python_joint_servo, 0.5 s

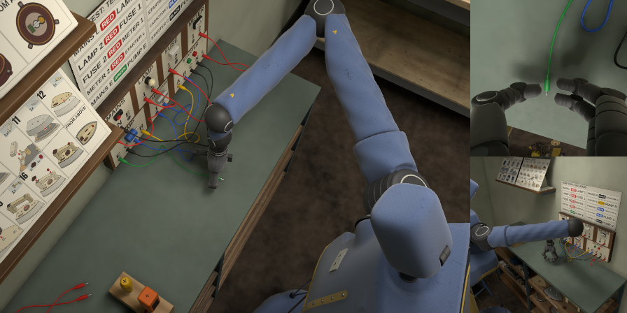R joints 108 54 -125 125 -68 -3 -125, 590 -321 31, 0 0 -100, 22 -97 0, 23, tips 0 -24 159, 15 22 160, -15 21 160. Torso joints 684. Base. Camera 353 366 1489, 12 -47 -87, -92 -37 7
arm.servo_j([1.878, 0.945, -2.175, 2.190, -1.181, -0.057, -2.187])
arm.gripper.move(0.023)
arm.move_thumb(0.000, -0.024, 0.159)
arm.move_index(0.015, 0.022, 0.160)
arm.move_middle(-0.015, 0.021, 0.160)
torso.move(0.684)
base.move(0.000, 0.000, 0.000)

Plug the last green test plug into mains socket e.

arm.servo_j([1.821, 0.931, -2.181, 2.156, -1.145, -0.101, -2.209])
arm.move_index(0.015, 0.023, 0.160)
arm.move_middle(-0.015, 0.022, 0.160)
